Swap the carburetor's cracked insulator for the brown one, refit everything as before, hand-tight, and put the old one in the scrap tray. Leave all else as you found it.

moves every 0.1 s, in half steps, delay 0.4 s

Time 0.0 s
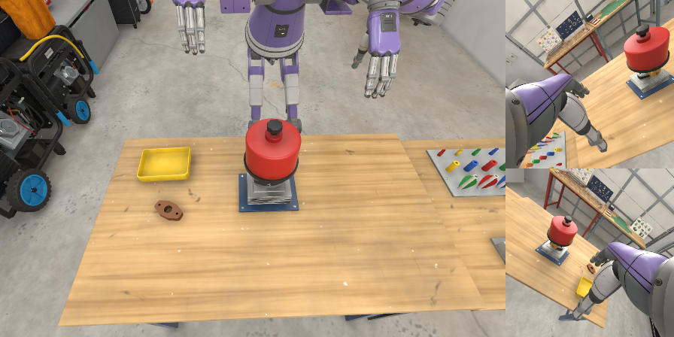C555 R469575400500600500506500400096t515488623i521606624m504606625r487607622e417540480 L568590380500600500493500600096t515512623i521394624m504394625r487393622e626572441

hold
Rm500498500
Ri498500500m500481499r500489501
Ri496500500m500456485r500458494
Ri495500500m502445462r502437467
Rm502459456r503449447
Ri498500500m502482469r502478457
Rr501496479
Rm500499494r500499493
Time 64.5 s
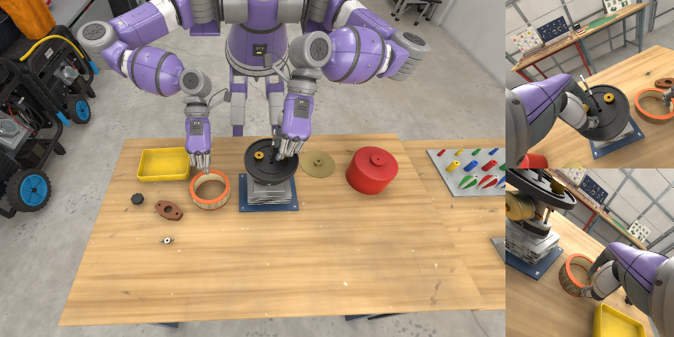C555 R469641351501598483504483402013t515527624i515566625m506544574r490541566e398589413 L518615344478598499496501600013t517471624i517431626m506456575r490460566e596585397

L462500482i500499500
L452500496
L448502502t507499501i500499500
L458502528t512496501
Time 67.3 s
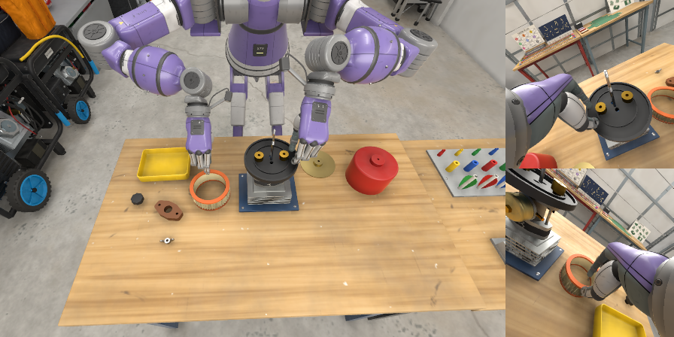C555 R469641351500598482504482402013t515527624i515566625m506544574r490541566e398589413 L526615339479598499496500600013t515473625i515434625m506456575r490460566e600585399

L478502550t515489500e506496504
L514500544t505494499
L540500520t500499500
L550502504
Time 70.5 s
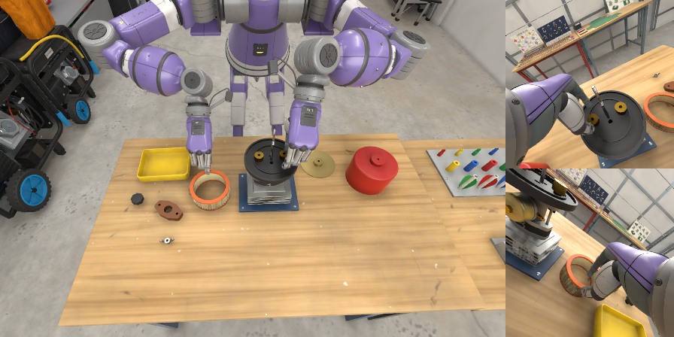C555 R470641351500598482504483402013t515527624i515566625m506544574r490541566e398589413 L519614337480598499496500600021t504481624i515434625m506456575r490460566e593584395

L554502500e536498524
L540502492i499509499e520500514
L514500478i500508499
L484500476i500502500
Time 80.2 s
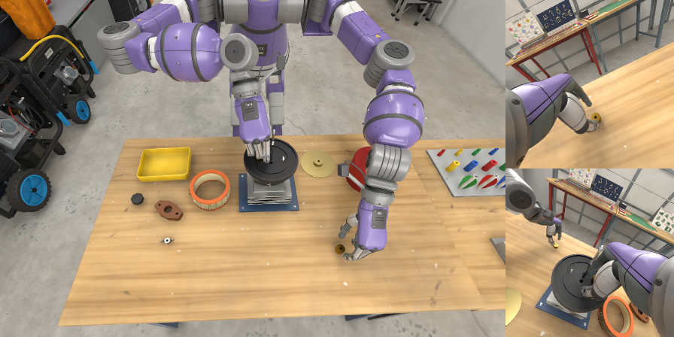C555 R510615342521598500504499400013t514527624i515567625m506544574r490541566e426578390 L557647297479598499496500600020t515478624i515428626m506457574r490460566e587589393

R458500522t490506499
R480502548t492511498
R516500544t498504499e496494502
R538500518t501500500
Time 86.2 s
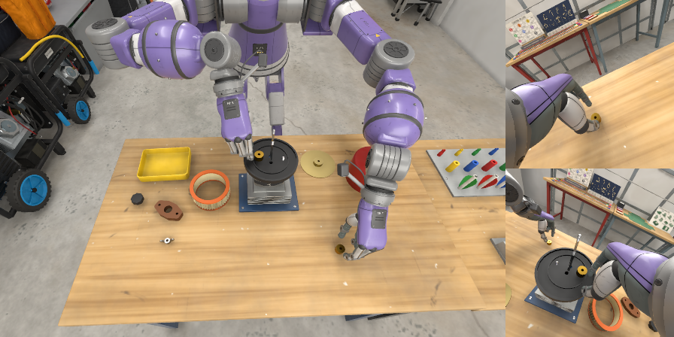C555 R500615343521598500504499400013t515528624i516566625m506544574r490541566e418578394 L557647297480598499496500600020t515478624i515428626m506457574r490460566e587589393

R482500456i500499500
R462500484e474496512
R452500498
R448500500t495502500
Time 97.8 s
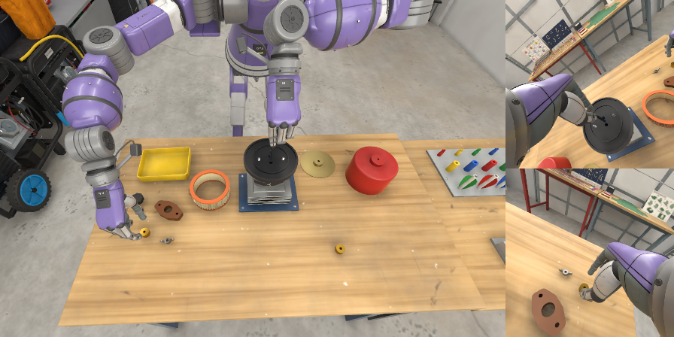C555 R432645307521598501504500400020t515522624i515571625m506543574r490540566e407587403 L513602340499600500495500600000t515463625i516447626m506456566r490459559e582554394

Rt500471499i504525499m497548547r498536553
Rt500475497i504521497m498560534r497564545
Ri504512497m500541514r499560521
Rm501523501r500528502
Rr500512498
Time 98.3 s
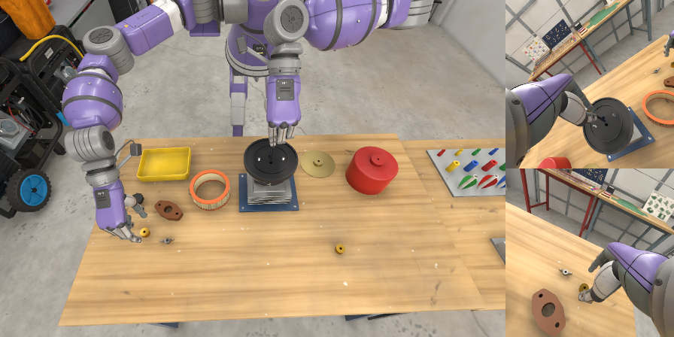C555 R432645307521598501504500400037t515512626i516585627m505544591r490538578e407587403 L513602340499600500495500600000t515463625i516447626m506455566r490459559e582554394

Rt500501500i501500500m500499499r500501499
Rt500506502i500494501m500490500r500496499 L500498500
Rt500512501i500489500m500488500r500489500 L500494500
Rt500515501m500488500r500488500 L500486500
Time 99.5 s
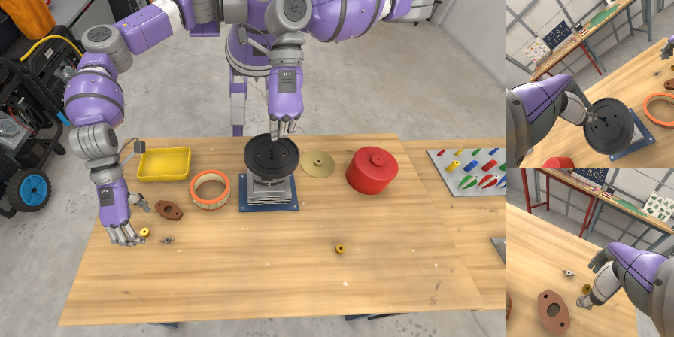C555 R435643308521598501504500400063t515507625i521587625m504583625r488584622e406586404 L513596339499600500496500600000t515463625i516448626m506455566r490459559e582551395

R600458542502500506500t500503500i500497500m500499500e520472482 L592516474t502491497i501506498
R602458544502500506500t500499500i501500500m500501500e530474474 L594536474
R602460544502500508500 L586552478
R600458544500498508500t500499500i500501500 L574568480500502498500
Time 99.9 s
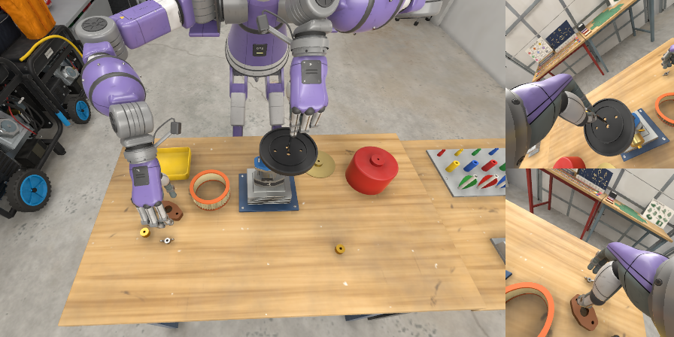C555 R453636316515599500504499400058t515510625i521584625m504582625r488583622e405581404 L524591336499600500496500600000t515463625i516448626m506455566r490459559e589551399

R600458542500498506500 L562582482e536542516
R598458542500500506500e558468464 L552590486e528538512
R598458542500500508500e566464464 L546594488e524542510
R598458542500500508500e574464466 L540596490e520544508
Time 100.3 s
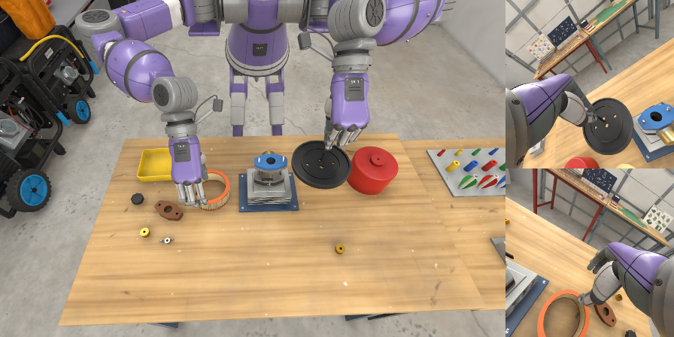C555 R474627325510600500503500400056t515511625i521582625m504582625r488583622e411575400 L543597331499600500495500600000t515464625i517448626m506455566r490459559e601556404

R596462542502500508500e578468470 L534596492e512544506
R580464536500500506500e568470478 L524584494e508538502
R558474526 L518572496e504530500
R534488516500500502500 L510560498
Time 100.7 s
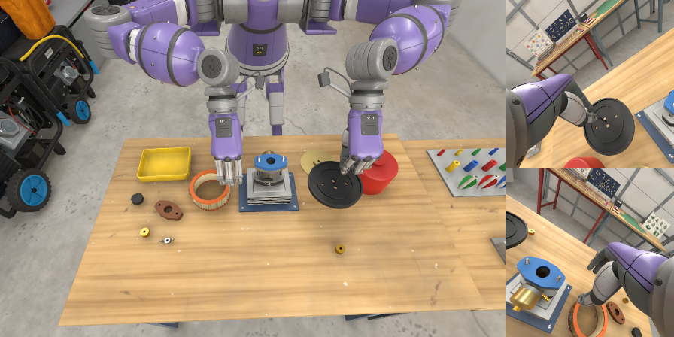C555 R494618334505600499504499400056t515511625i521582625m504582625r488583622e422569392 L554615328500600500497500600000t515464625i517448626m506455566r490459559e607565406

L504538496
L502528500
R500500500 L502516500
L500508500
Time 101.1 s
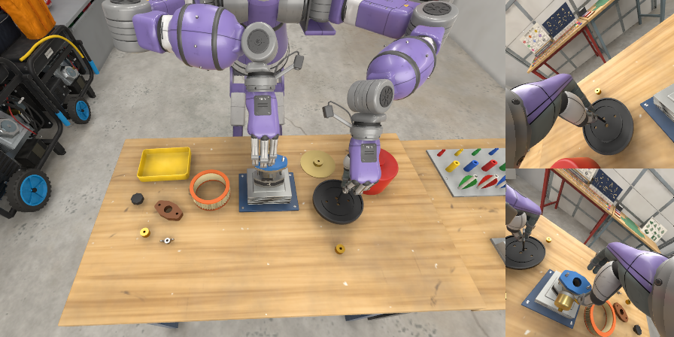C555 R510612341500600499504499400056t515511625i521582625m504582625r488583622e436564387 L560633327500600500496500600000t515464625i517448626m506455566r490459559e609573407

hold
hold
R500524492502498500500 Lt501491498i500504499
R500544486 Lt500496499i500501500
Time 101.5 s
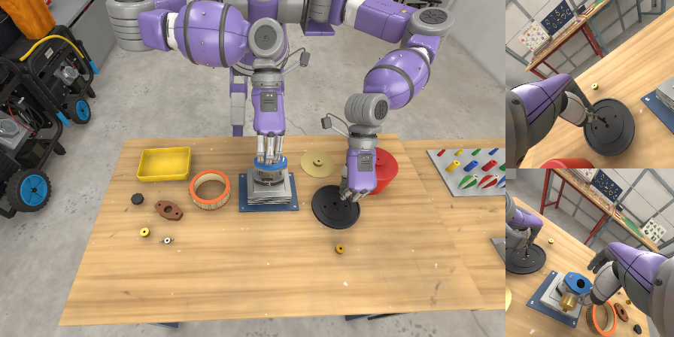C555 R512611342500600499503499400056t515511625i521582625m504582625r488583622e438563387 L561639326500600500496500600000t515464625i517448626m506455566r490459559e609576407

R500552488 Lt500501500i500499500
R500542494
R500526500 Lt500502500i500499500
Lt500502500i499497501
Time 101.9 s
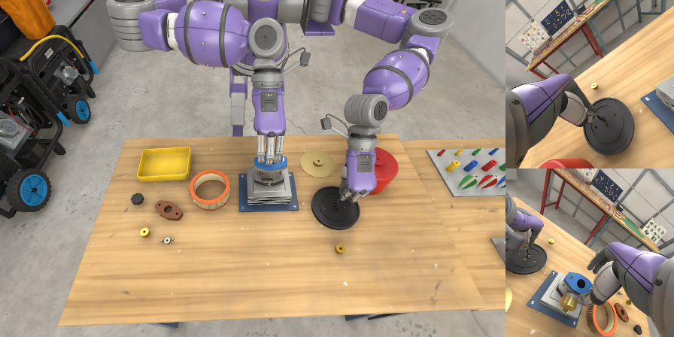C555 R513612342500600500504500400056t515511625i521582625m504582625r488583622e438564387 L561640326500600500496500600000t515464625i517448626m506455566r490459559e609576407

R500500500 Lt500503499i499494501
L500496500t500508499i498484500m500501504r500501503
L500474500i498487499m500501505r500501505
L500448500t500503500i499492499m500500506r500501505
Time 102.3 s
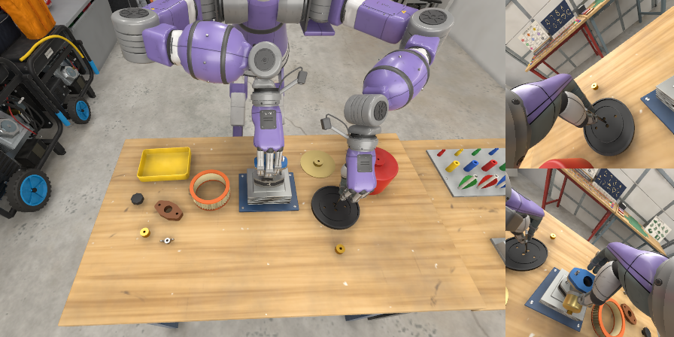C555 R512620340500600500504500400056t515511625i521582625m504582625r488583622e438569386 L561640326500600500496500600000t515467625i517449625m506455566r490459559e609576407

L500432500t500498500m500501503r500500504
L500432500m500500502
L500458500m500500502e498476500
Lt500499500r500500501
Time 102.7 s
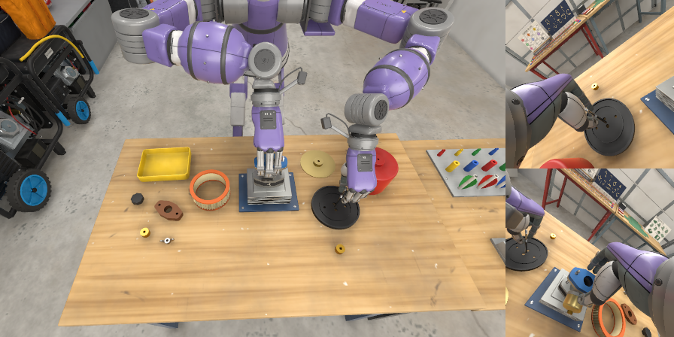C555 R512620340500600500504500400056t515511625i521582625m504582625r488583622e438569386 L561638326500600500496500600011t515473624i515438626m506456569r490460562e609576407

hold
R500500500
Rt500503500i500497500m500497500r500497500
Rt500505500i500495500m500495500r500495500
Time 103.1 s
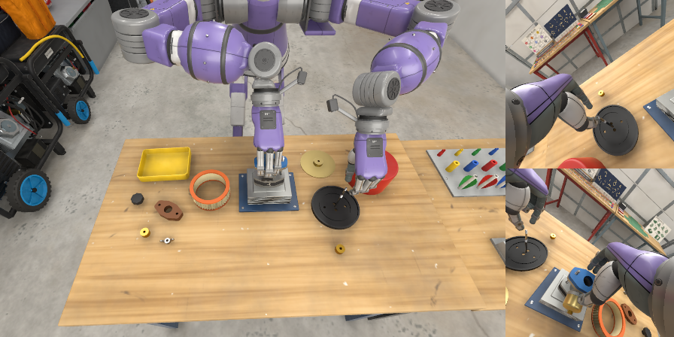C555 R512620340500600500504500400056t515511625i521582625m504582625r488583622e438569386 L561627326500600500496500600011t515472624i515435626m506457572r490460565e610571408

Ri500495500m500495500r500495500
Rt500504500i500495500m500495500r500495500
Rt500504500i500495500m500495500r500495500
Rt500504500i500495500m500495500r500495500
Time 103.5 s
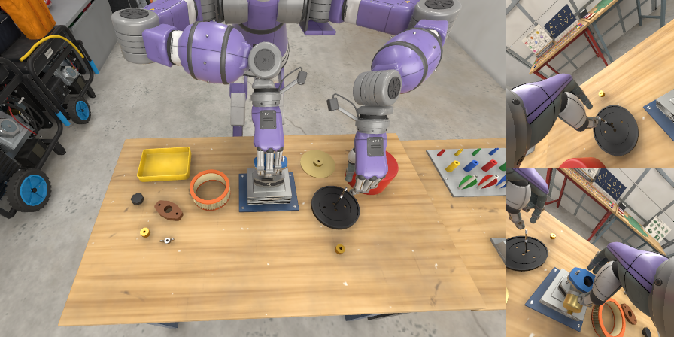C555 R512620340500600500504500400054t515512625i521581625m504581625r488581622e438569386 L561626326500600500496500600010t515471624i515435626m506456574r490460566e610570408

Rt500504500i500495500m500495500r500495500
Rt500501500i500499500m500499500r500495500
Rt500507499i500497499m500498499
Rt501513498i500494499m500497499
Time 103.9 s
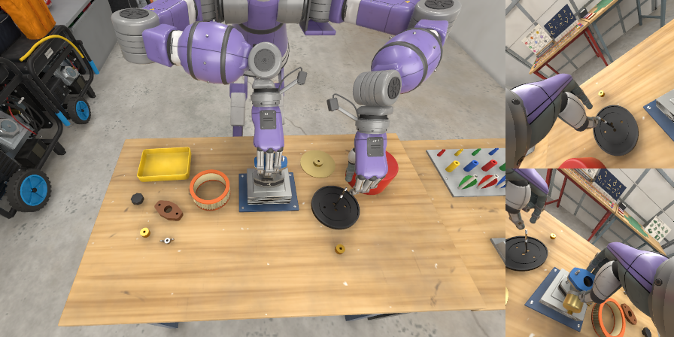C555 R512620340500600500504500400043t515517625i521575625m504575625r488575622e438569386 L561626326500600500496500600010t515471624i515435626m506456574r490460566e610570408

Rt501516496i500491498m500495498
Rt501515497
Rt501516497i500490498m500493498r500498500
hold
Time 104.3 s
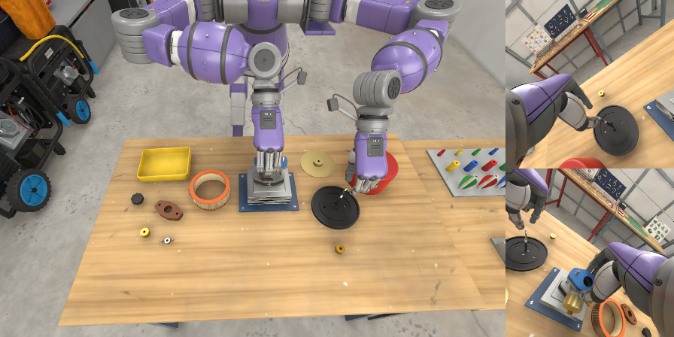C555 R512620340500600500504500400040t515519625i521574625m504574626r488569622e438569386 L561626326500600500496500600010t515471624i515435626m506456574r490460566e610570408

hold
Rr500497499 Lt500501500i500498500m500500501
Lt500509502i500488502m499499512
Lt500524502i504474502m498489533
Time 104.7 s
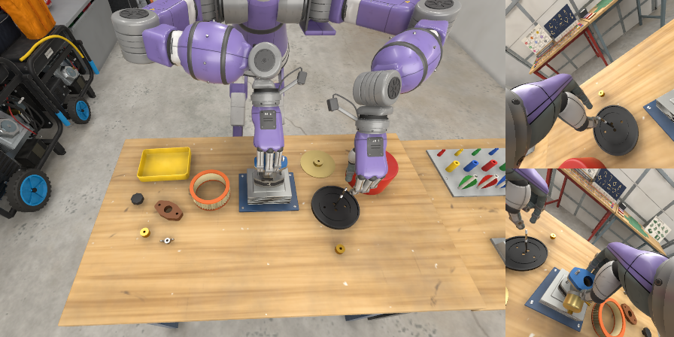C555 R512620340500600500504500400038t515520624i521573625m504573625r488569622e438569386 L561626326500600500496500600010t515471624i515435626m506456574r490460566e610570408

Lt500535500i506470500m498461547
Lt500532497i506473497m499441537
Li506484496m502454516
Lm502472502
hold
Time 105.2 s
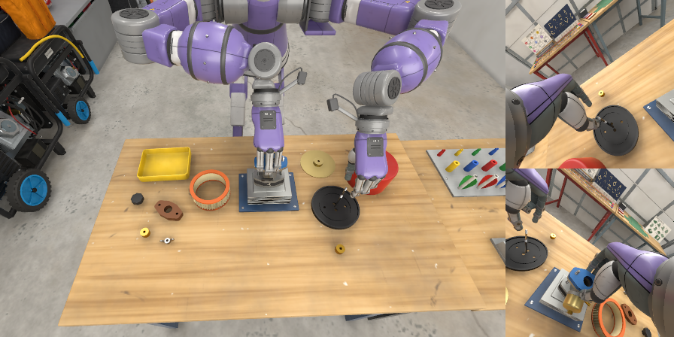C555 R512620340500600500504500400038t515520624i521573625m504573625r487568621e438569386 L561626326500600500496500600027t515480626i516422628m506456589r490460566e610570408

hold
hold
hold
hold
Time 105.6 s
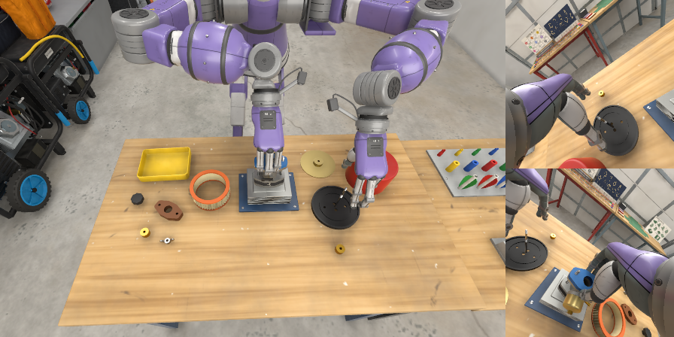C555 R512620340500600500504500400038t515520624i521573625m504573625r487568621e438569386 L561626326500600500496500600096t515512623i523398626m506399625r490460566e610570408

R500482500 L490496504500508500500t500495502i500500499m500504500
R500466500e500478502 L478492506500520500500t500491503m500502501r500500499
R500454500e500470506 L468486510500530500500t500496501i500498499m500502500r500501500
R498452498 L460484512500536500500m500501500r500501500
R488450488 L458484514502540500500t500497501i500497500m500504500r500500498
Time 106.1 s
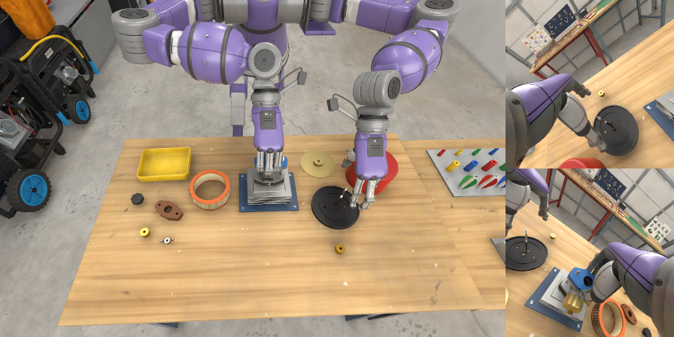C555 R512620340500600500504500400038t515520624i521573625m504573625r487568621e438569386 L561626326500600500497500600096t515512623i524399626m506394625r490460566e610570408

R474450472 L456478510500540502500t500501500i500496499m500501500r500499500
R454482454 L456482512500540502500i501495499m500501500
R440518440t499516497m500494499r500499500 L456482512500542500500i500499499
R436550434 L456484512500542500500i500501500e488494488
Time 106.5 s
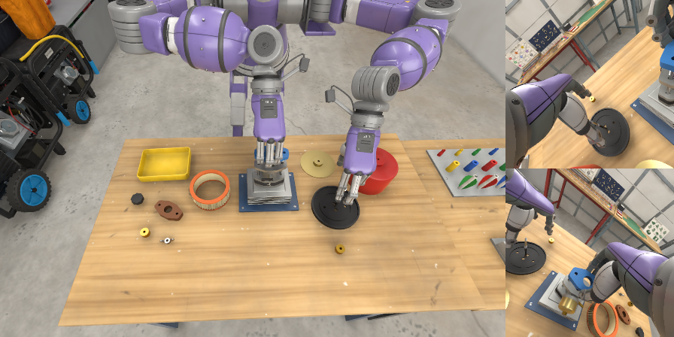C555 R512611340500600500505500400038t516520624i521573625m504573625r487567621e438564387 L554624329501600500519500598092t515507624i523402627m506397626r490460566e610570408

R438564436 L456482512500542500500
R442568442 L458482512500540500500i500498499
R442570442e484538502 L458484514502540500500i500498499
R444566442e492532500 L456484512502540502500i500498499
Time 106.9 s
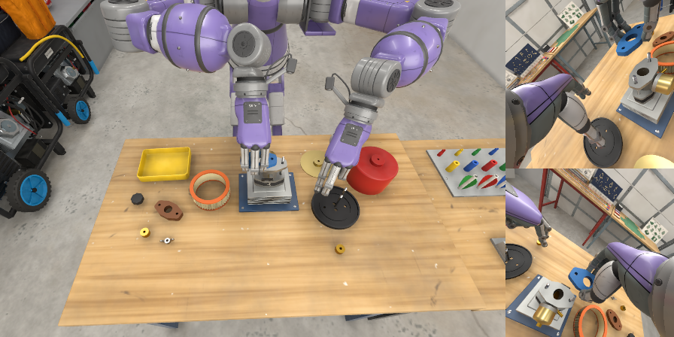C555 R503610330500600500504500400038t515520624i521573625m504573625r487568622e434564388 L545620331500600500546500589092t515507625i524400626m506399626r490459566e609570407

R442570440e496532500 L456482512500542502500i500498499
R442568440 L456482512500540500500i500498499
R444568444 L458484512500540500500i500498499
R446570444 L456484512500540500500i500498499
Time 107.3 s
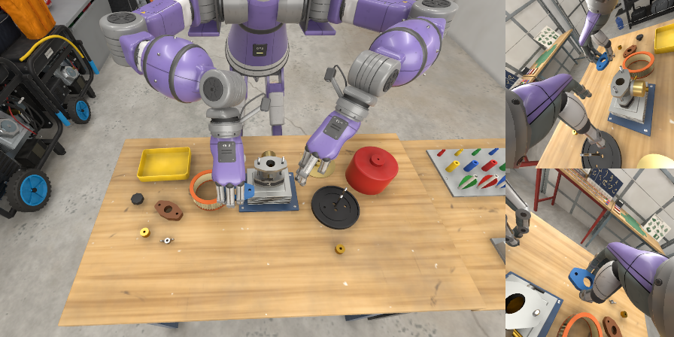C555 R492622319500600501505501400038t515520624i521573625m504573626r487568622e430572389 L537616333501600500567500574091t515507624i523404627m506399626r490459566e605569404

R448572446 L456482512500540500500
R462574460 L456482512500540500500i501496499
R478572476 L458484512500540500500i501495499
R492558490 L458488512500540500500
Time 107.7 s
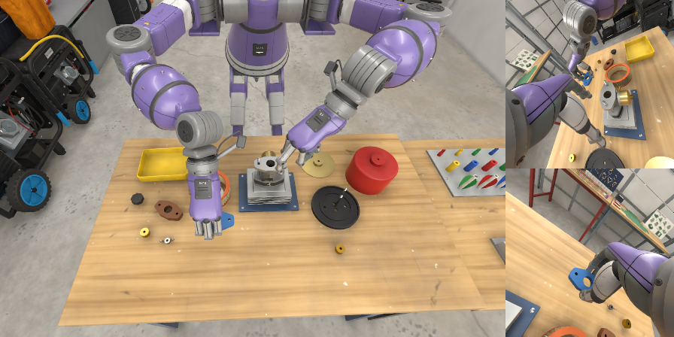C555 R479638305500600501504501400038t515520624i521573625m504573626r487568622e430579388 L527612336500600500587500549089t515507624i523407628m506399626r490459566e600570400

R498540498 L458498512500540500500i500496499e454502478
R502518500 L470536510500528500500i500497499e470516484
L484574506500516500500i500497499e488536492
L496582502i500497499e500542498
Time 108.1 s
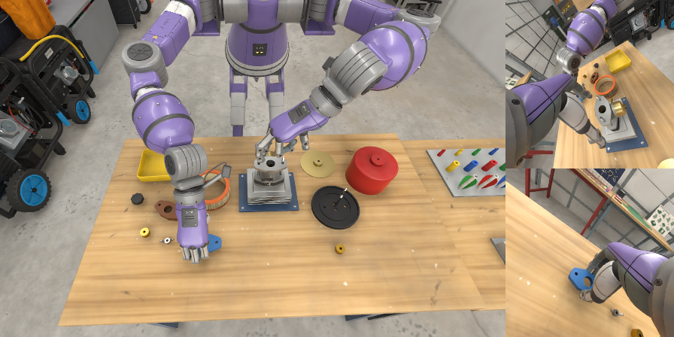C555 R471653298500600501505501400038t515520624i521573625m504573626r487568622e434588387 L518609339500600500598500522090t515507624i523407628m506399626r490459566e592571395

L500556498e502528500
L500530500
Li501491498
Li501491497
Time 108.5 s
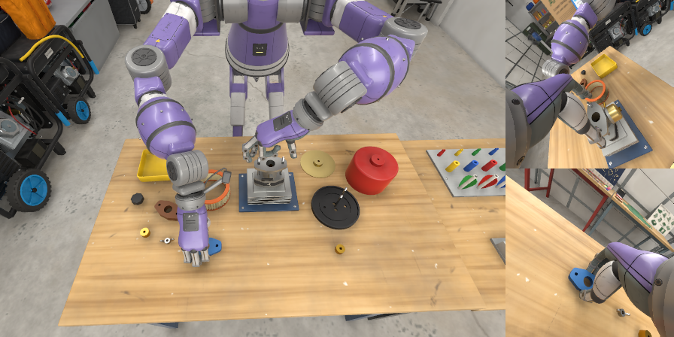C555 R471656298500600500504500400038t515520624i521572625m504573625r487568622e436591387 L512618341500600500600500504089t515507624i523407628m506399626r490459566e586575392

Rt501517496i499491498r501498499
Rt501513498i499493499m500496499 Lt500498500i500497499m500502500
Rt500504500i500498500m500498500r500499500 Lt500496500i500500499m500504500
Rt500499500i501500500m500501500r499501500 Lt500496500i500499499m500504500
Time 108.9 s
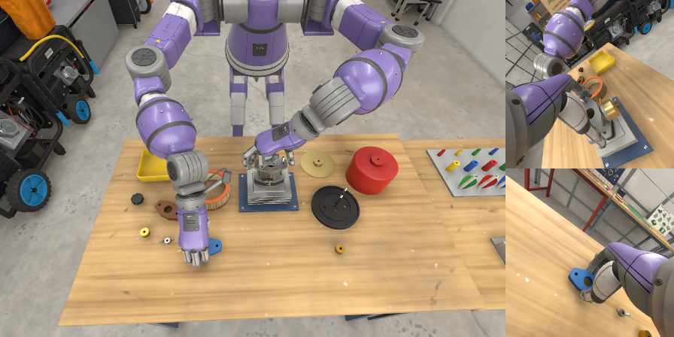C555 R471656298500600500504500400038t515519624i521572625m504573625r487568622e436591387 L512624341500600500600500504091t515507624i523403627m506399626r490459566e586579392

Rt500499500i501501500m500502500r499502500 Lt500496500i500499499m500504500
Rt500498500i500502500m500502500r500503500 Lt500496500i501497498m500505500
Rt500498500i500503500m500503500r500503500 Lt500496500i501496498
Rt500494500i500506500m500507500r500507500 Lt500496500i501492498m500505500
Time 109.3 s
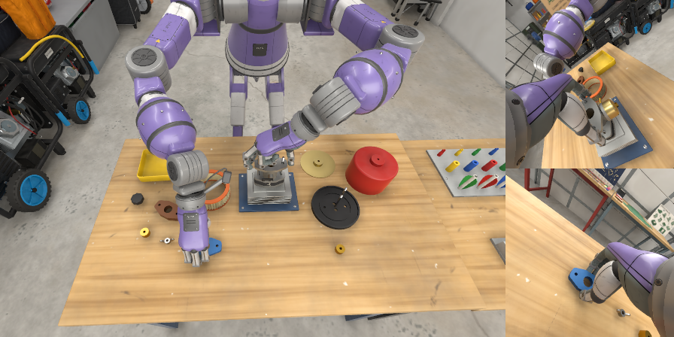C555 R472656298500600500504500400039t515519625i521573625m504573625r488568621e436591387 L512624341500600500600500504087t515504625i523403627m506402626r490459566e586579392

Rt500492500i500510500m500510500r500512500 Lt500502500m500505500
Rt500492500i500510500m500509500 Lt501500500i500493498m501500500
Rt500494500i500508500m500507500 Lt500491501i499501501m500503500r500500499
Rt500499500 Lt501482501i499507502m500507500r500500497
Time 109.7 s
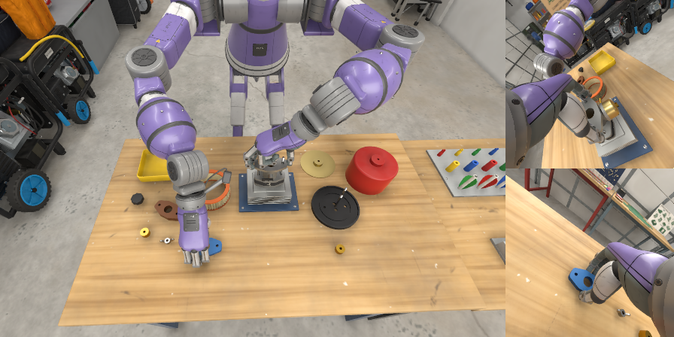C555 R472656298500600500504500400043t515517625i521575625m504575625r487571621e436591387 L512624341500600500600500504080t515500625i524404627m506407626r490459566e586579392

Rt500502500 Lt501478500i499509502m500510499
Rm500501500 Lt500481500m500512499r500500497
Rt501510499i500494500m500497500 Li500504501r500500497
Rt501518498i500490500m500495500 Li500503501m500514499
